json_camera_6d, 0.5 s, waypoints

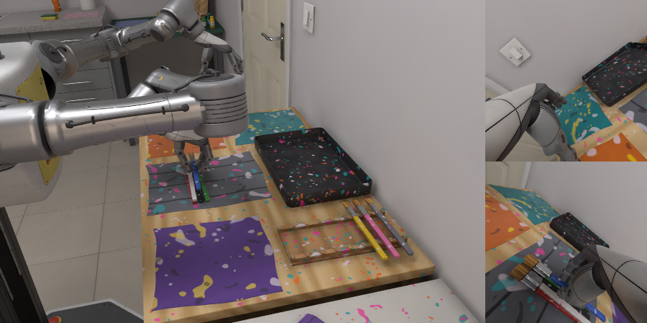R -132 14 1152, 4 87 49, 96 -18 23, 8, tips 17 39 134, 25 64 135, 7 63 135, -11 61 132. L -71 -266 1326, 4 87 49, -97 14 -18, 104, tips 9 10 133, 25 -112 135, 7 -113 135, -11 -113 131. Base. Camera 1427, -4 -87 -49
{"right": {"position": [-0.132, 0.014, 1.152], "rotation": [-0.290, -0.458, 0.840, 0.956, -0.176, 0.234], "gripper": 0.008, "thumb": [0.017, 0.039, 0.134], "index": [0.025, 0.064, 0.135], "middle": [0.007, 0.063, 0.135], "ring": [-0.011, 0.061, 0.132]}, "left": {"position": [-0.071, -0.266, 1.326], "rotation": [0.224, 0.472, -0.853, -0.974, 0.143, -0.177], "gripper": 0.104, "thumb": [0.009, 0.010, 0.133], "index": [0.025, -0.112, 0.135], "middle": [0.007, -0.113, 0.135], "ring": [-0.011, -0.113, 0.131]}, "base": [0.000, 0.000, 0.000]}

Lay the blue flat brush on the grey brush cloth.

{"right": {"position": [-0.132, 0.026, 1.160], "rotation": [-0.290, -0.459, 0.840, 0.956, -0.176, 0.234], "gripper": 0.000, "thumb": [0.017, 0.050, 0.130], "index": [0.024, 0.058, 0.134], "middle": [0.006, 0.061, 0.134], "ring": [-0.011, 0.060, 0.131]}, "left": {"position": [-0.070, -0.265, 1.326], "rotation": [0.224, 0.474, -0.852, -0.974, 0.143, -0.177], "gripper": 0.104, "thumb": [0.009, 0.010, 0.133], "index": [0.025, -0.112, 0.135], "middle": [0.007, -0.113, 0.135], "ring": [-0.011, -0.113, 0.131]}, "base": [0.000, 0.000, 0.000]}
